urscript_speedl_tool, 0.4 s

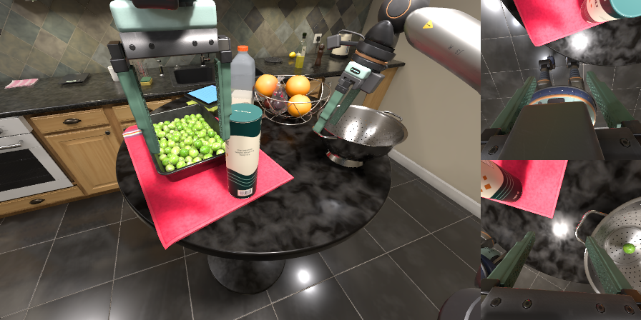R 211 242 423, -26 96 3, 71 17 68, 80. L -65 143 216, 0 100 0, 94 0 33, 80. Camera 416, 0 65 76, 100 0 0

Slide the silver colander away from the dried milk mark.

speedl(in_tool([0.034, 0.028, -0.042, -0.38, -0.02, 0.58]), a=5) # right
rq_move(0) # right
speedl(in_tool([0.000, 0.000, 0.000, 0.00, 0.00, 0.00]), a=5) # left
rq_move(0) # left
